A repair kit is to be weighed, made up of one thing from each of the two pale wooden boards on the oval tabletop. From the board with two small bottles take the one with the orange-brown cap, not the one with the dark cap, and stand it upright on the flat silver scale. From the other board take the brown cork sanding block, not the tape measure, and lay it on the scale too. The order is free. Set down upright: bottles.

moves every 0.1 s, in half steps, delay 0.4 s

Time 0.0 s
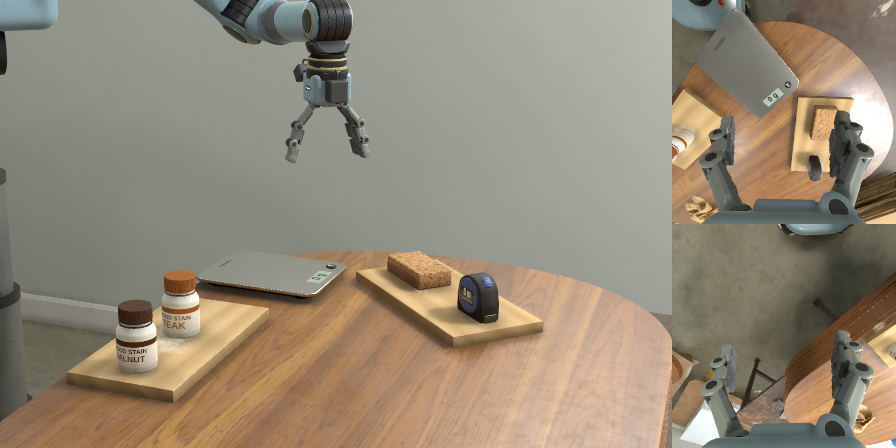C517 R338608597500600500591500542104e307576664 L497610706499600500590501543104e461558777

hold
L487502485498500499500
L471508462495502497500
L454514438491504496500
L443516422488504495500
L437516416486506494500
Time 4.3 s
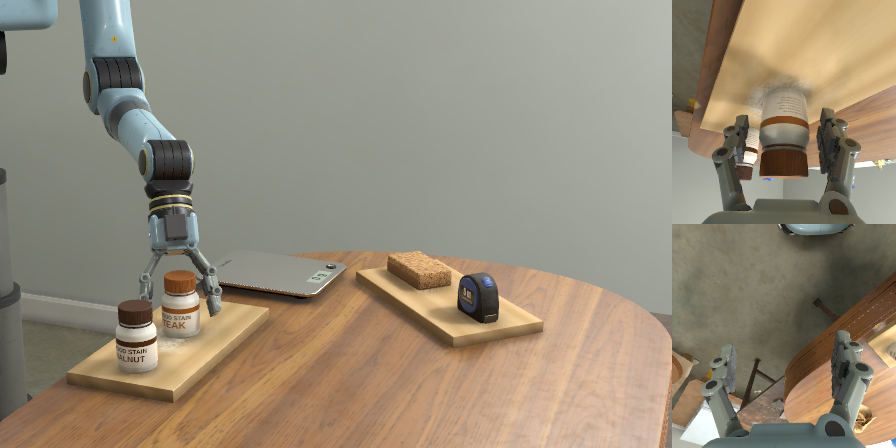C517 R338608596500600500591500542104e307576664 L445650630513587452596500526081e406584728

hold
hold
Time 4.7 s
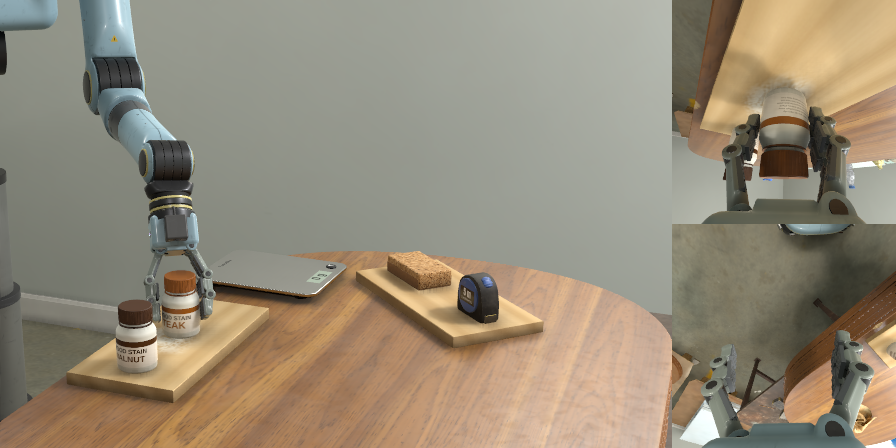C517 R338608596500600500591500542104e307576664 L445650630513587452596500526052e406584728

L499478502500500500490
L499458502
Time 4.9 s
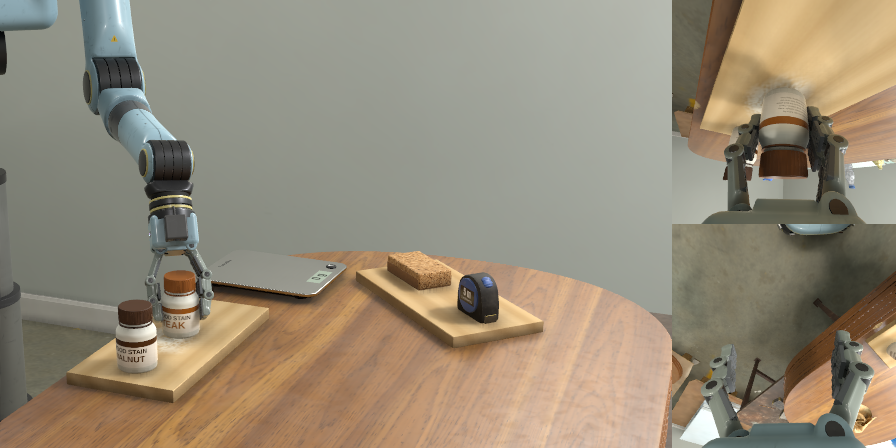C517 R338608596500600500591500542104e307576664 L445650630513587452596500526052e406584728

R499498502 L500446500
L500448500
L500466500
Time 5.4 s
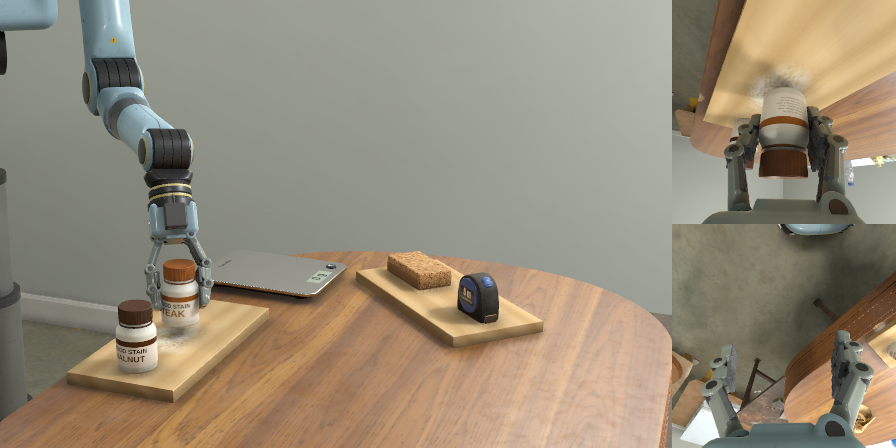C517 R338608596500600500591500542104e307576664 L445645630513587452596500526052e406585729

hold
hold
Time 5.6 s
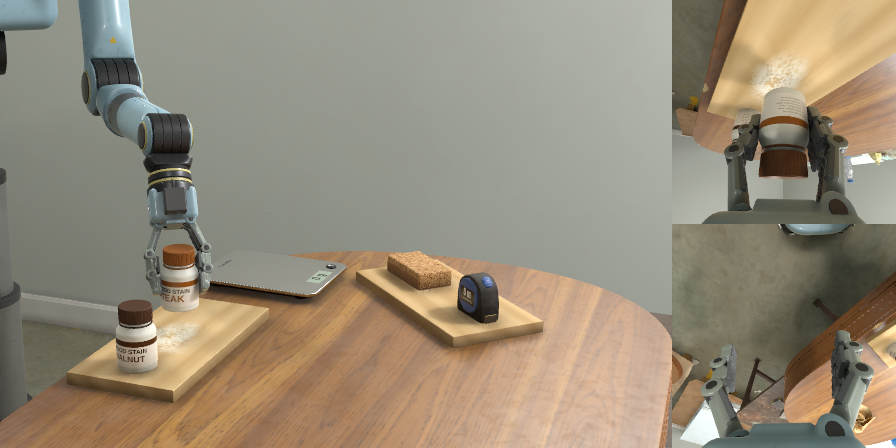C517 R338608597500600500591500542104e307576664 L445639630513587452596500526051e405585729

hold
L512498528500498500500
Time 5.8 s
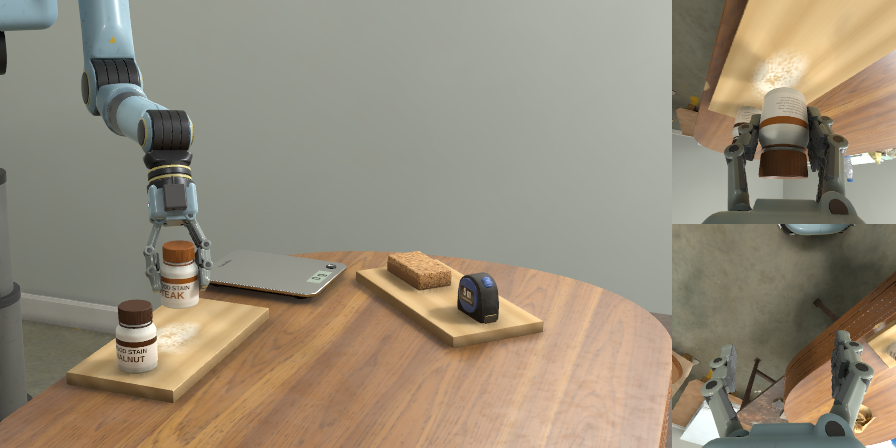C517 R338608597500600500591500542104e307576664 L445639630513587452596500526051e405585729

L527498559
L538500583500496500500
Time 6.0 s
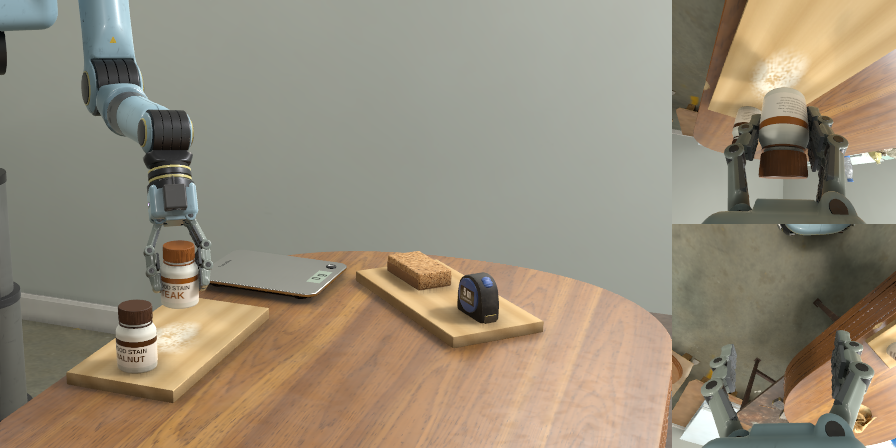C517 R338608597500600500591500542104e307576664 L445639630513587452597500526051e405585729

L545500593500494500500
L548500597500494500500
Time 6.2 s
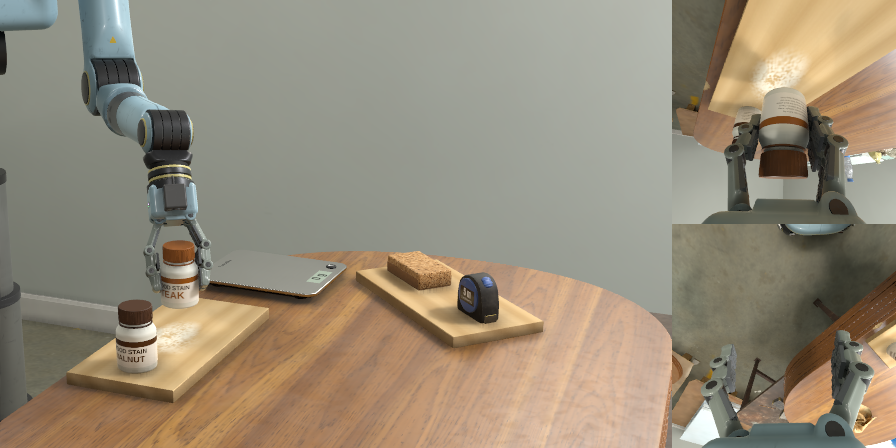C517 R338608596500600500591500542104e307576664 L446639632513587452596500527051e406585731

L546500597500494500500
L546500599500494500500
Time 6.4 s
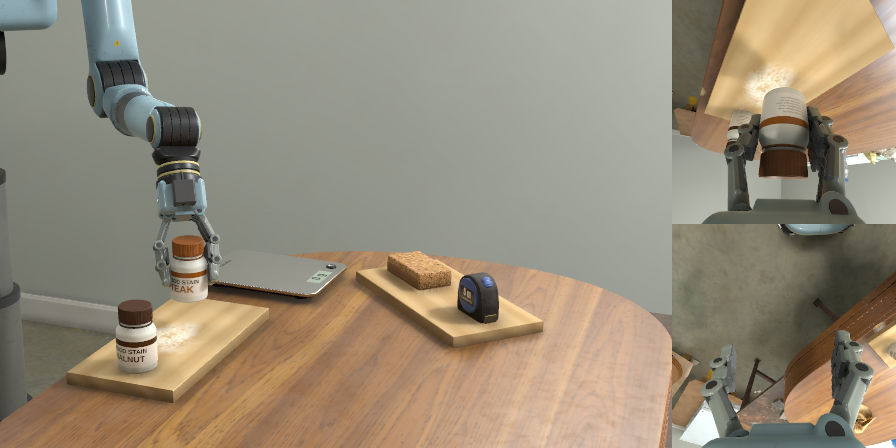C517 R338608596500600501591500542104e307576664 L449639638514587452596500527051e407587735

L546500599500492500500
L548500599500492500500
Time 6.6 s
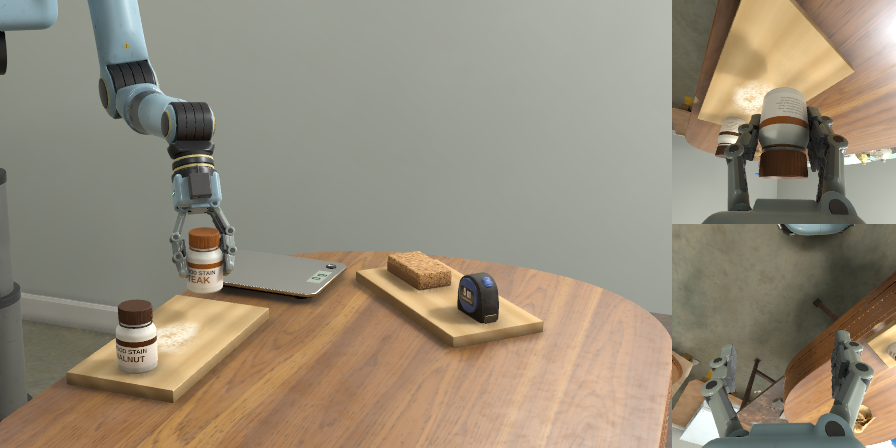C517 R338608597500600500591500542104e307576664 L454639648515587452595500530051e410588744

L548500599502492499500
L548498597502492499500
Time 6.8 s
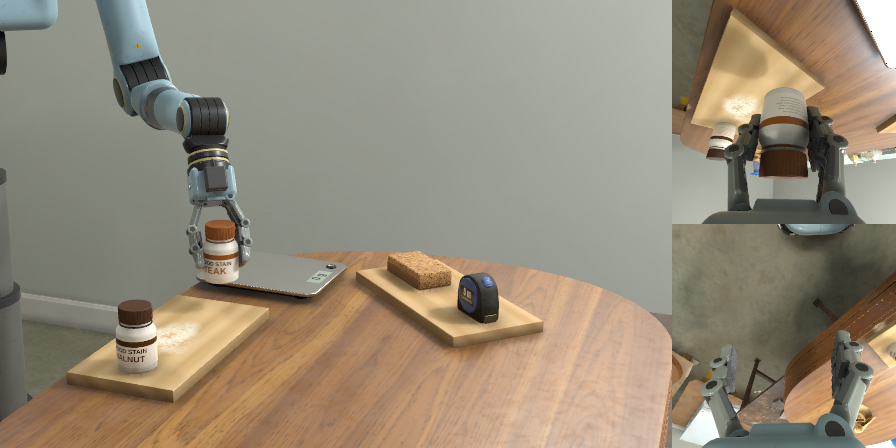C517 R338608597500600501591500542104e307576664 L460639661516587453595500533051e417588760

L546498597500494500500
L546502597500494500500
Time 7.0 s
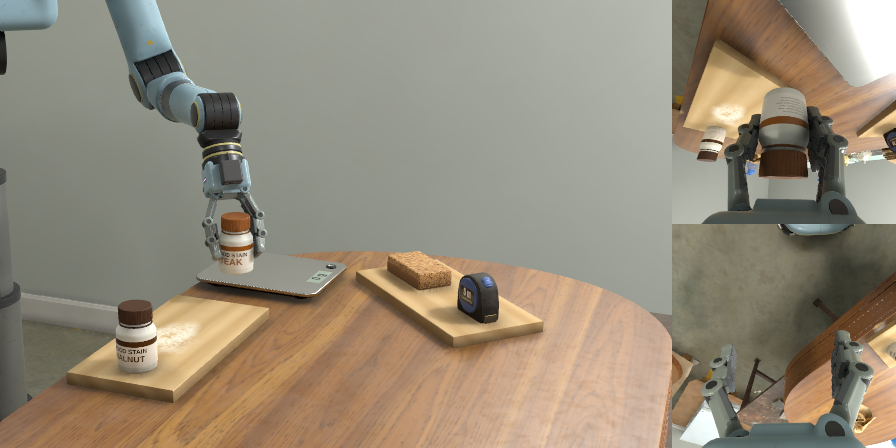C517 R338608597500600501591500542104e307576664 L465639672518586453593500536051e423586771

L545506595500494500500
L540514582
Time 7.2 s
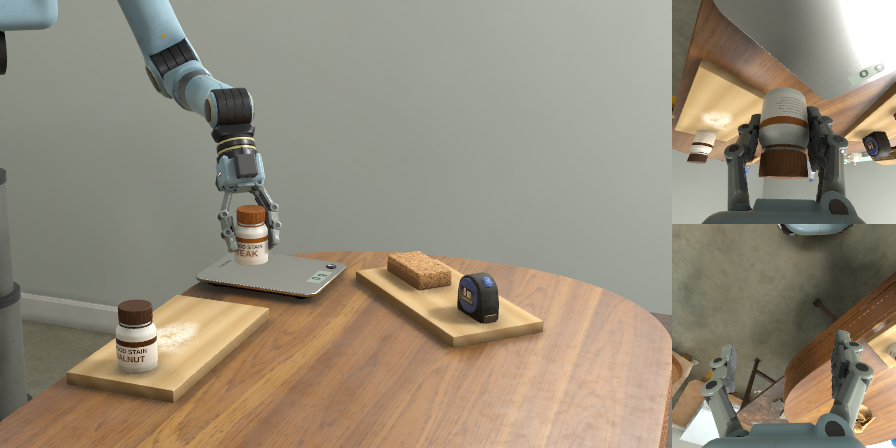C517 R338608597500600501591500542104e307576664 L470639683519587454592500538051e429581782

L531526566500496500500
L518536541
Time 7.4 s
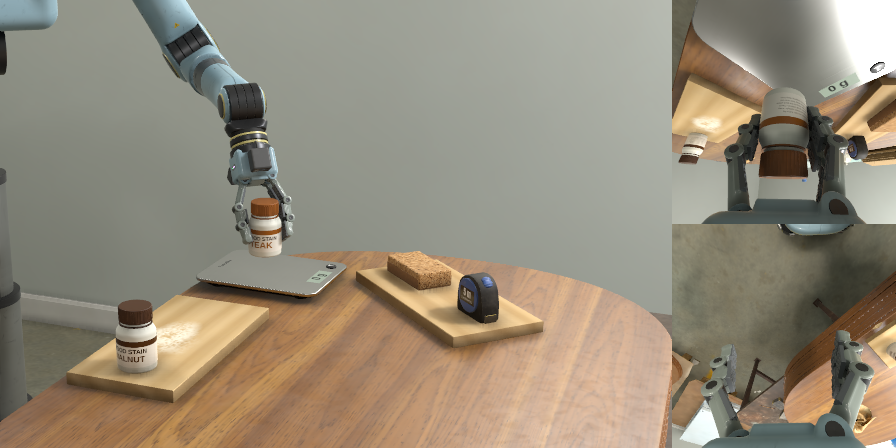C517 R338608597500600501591500542104e307576664 L474639691520587454592500540051e432577787

L507536519
L502522506501500498500
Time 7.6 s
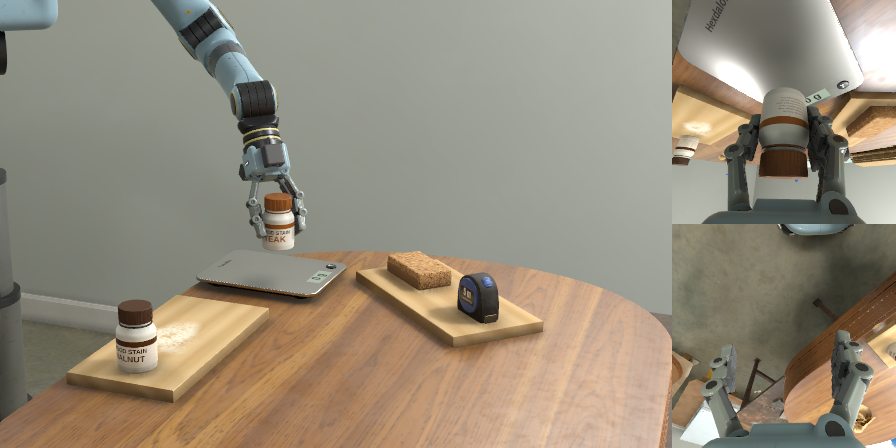C517 R338607597500600500591500542104e307576664 L480640703520587454591500542051e441566799

hold
L500500500
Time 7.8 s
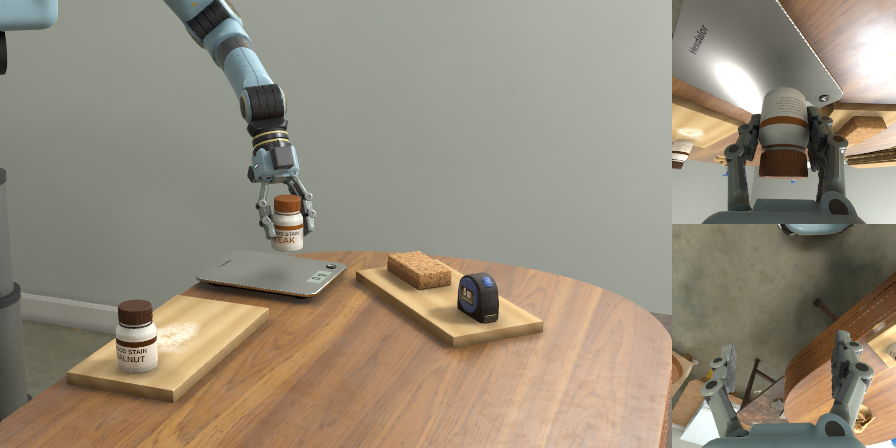C517 R338608597500600500591500542104e307576664 L482644708521587454590501543051e441565801

hold
hold
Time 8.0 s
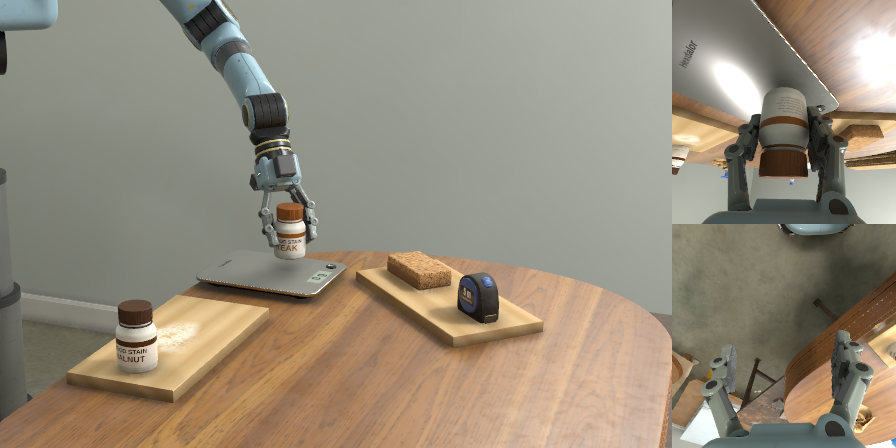C517 R338608597500600500591500542104e307576664 L482647708521587455590500543051e440566800

L498502501
L498508501
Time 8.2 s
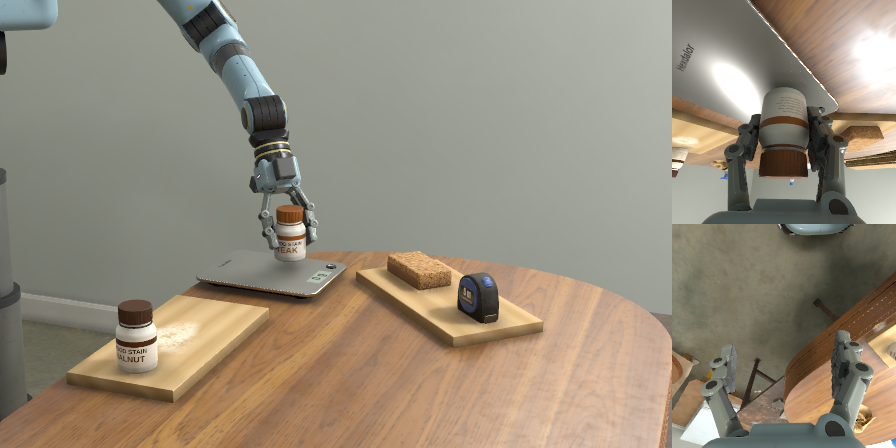C517 R338608597500600500591500542104e307576664 L483647708522587455590499543051e439567800

L500510500
L500510500
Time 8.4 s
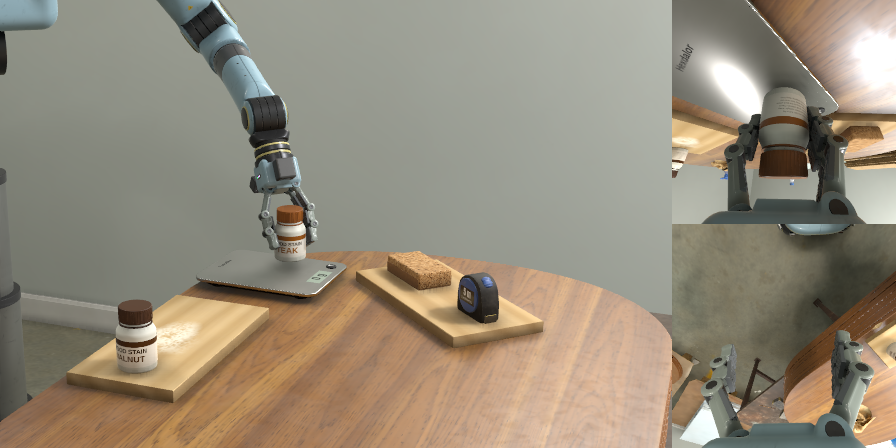C517 R338608597500600500591500542104e307576664 L483647708522587455590499543051e439567800

L500510500
L500510500
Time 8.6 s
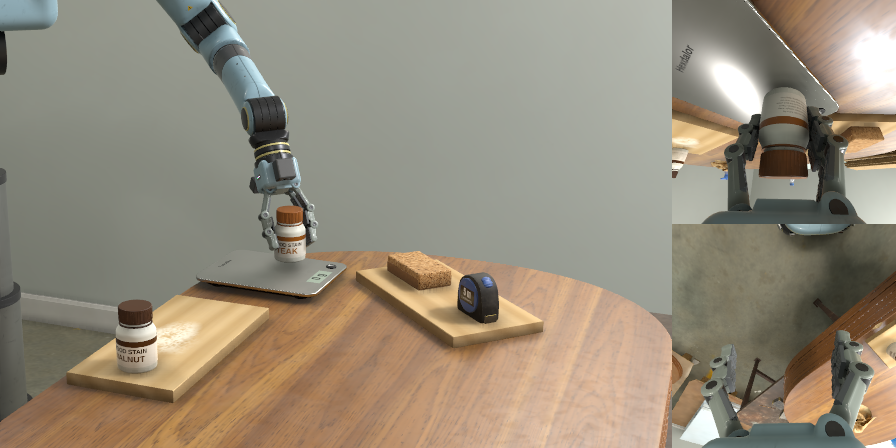C517 R338608597500600500591500542104e307576664 L482648708522587455590499543051e439567800

L500510500
L501498502
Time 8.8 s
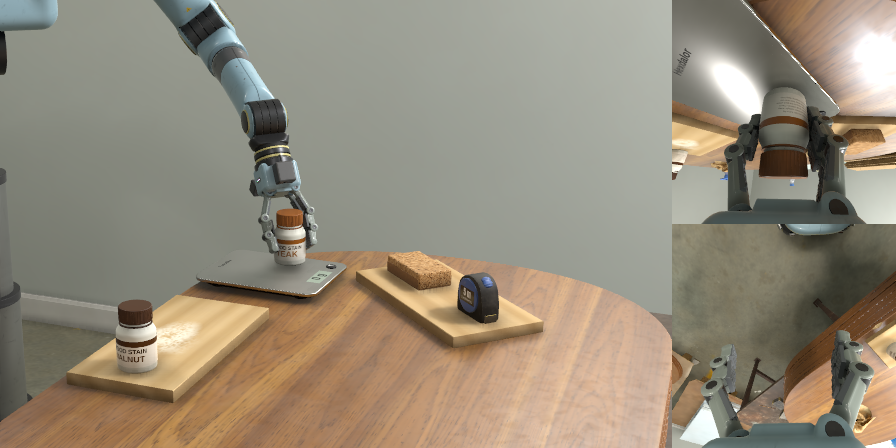C517 R338608597500600500591500542104e307576664 L482650708522587455590500543051e438568799

hold
hold
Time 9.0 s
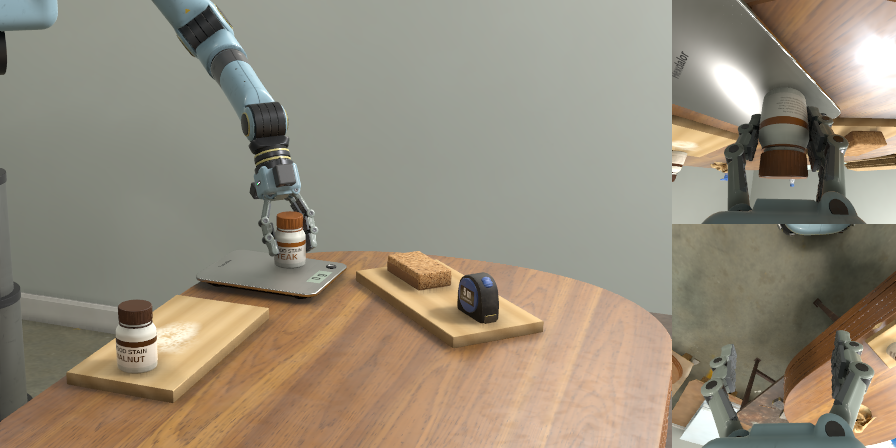C517 R338608597500600500591500542104e307576664 L483650708522587455590500543051e438569799

L498500501
hold
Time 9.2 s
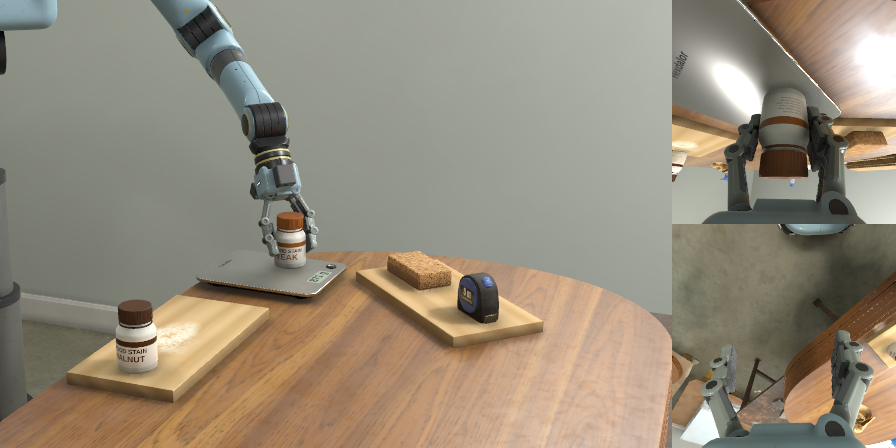C517 R338608597500600500591500542104e307576664 L483650708522587455590500543051e438569799

hold
L500500500500500500521
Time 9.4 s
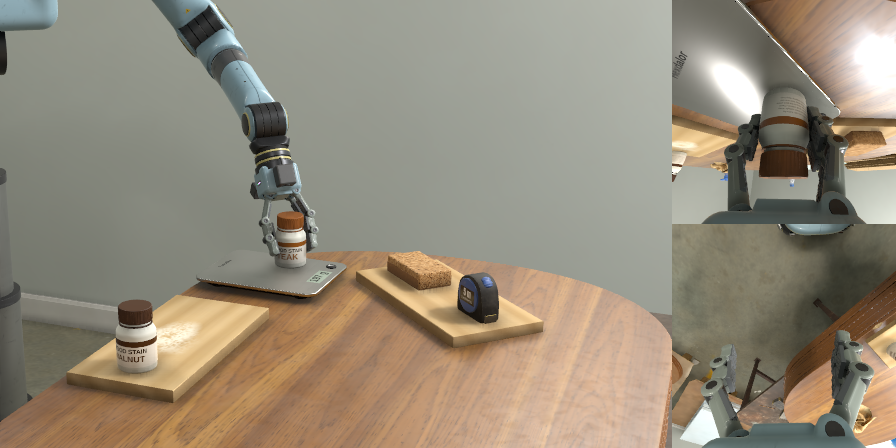C517 R338608597499600500591500542104e307576664 L483650708522587455590500543051e438569799

hold
hold
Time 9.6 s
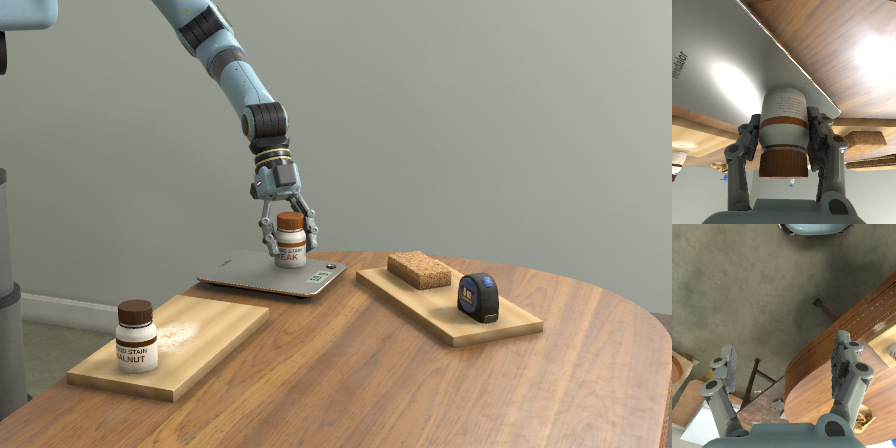C517 R338608597500600500591500542104e307576664 L483650708522587455590499543051e438569799

hold
hold
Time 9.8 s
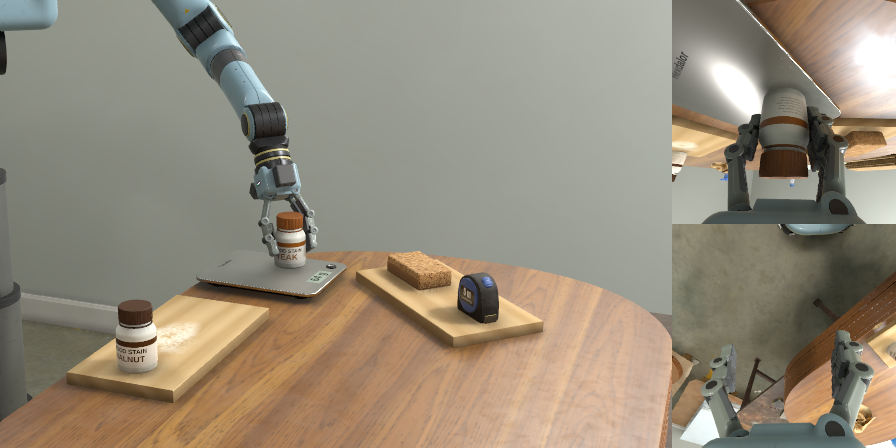C517 R338608597500600500591500542104e307576664 L483650708522587455590500543052e438569799

hold
hold
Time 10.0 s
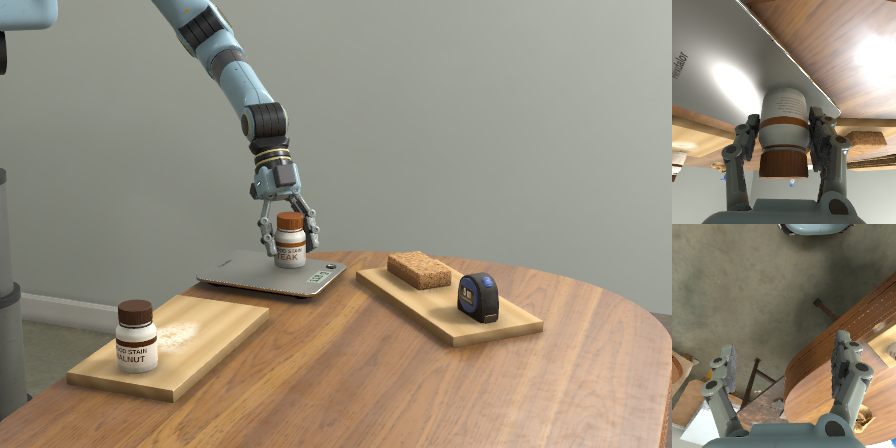C517 R338608597500600500591500542104e307576664 L483650708522587455590499543064e438569799

hold
L501468496500500500523
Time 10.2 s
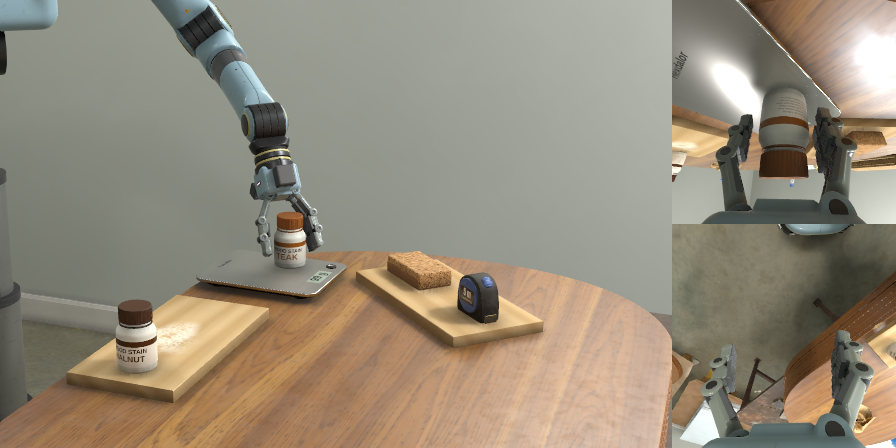C517 R338608597500600500591500542104e307576664 L483650708522587455590499543073e438569799

L506436490
L514414484
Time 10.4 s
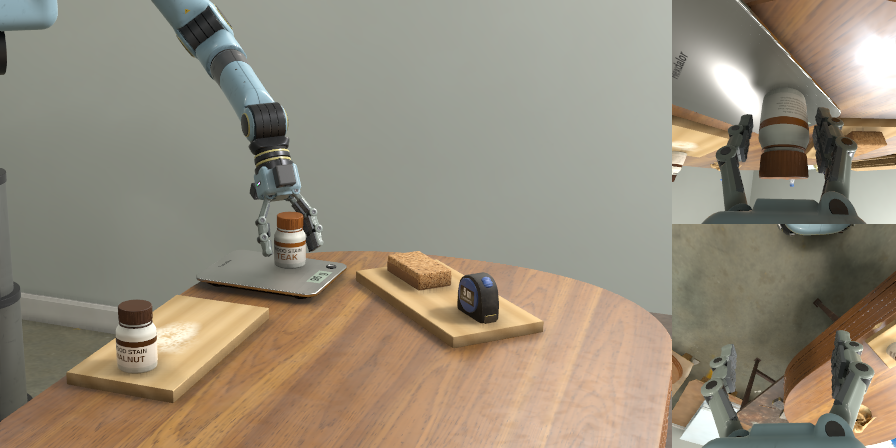C517 R338608597500600500591500542104e307576664 L483650708522587455590499543073e438569799

L526412482
L556430484
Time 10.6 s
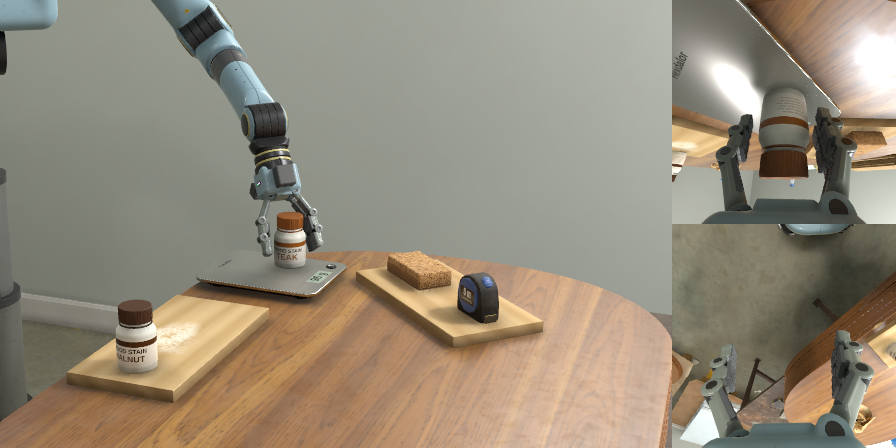C517 R338608597500600500591500542104e307576664 L482650708522587455590500543073e438569799

L584460487
L600492493
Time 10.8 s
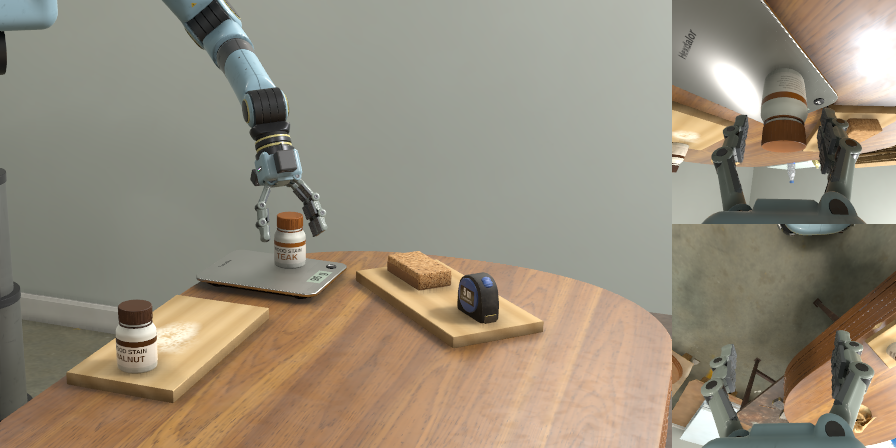C517 R338608597500600500591500542104e307576664 L484639706522587455590499543094e445562801

L605514496
L603524498500500500500
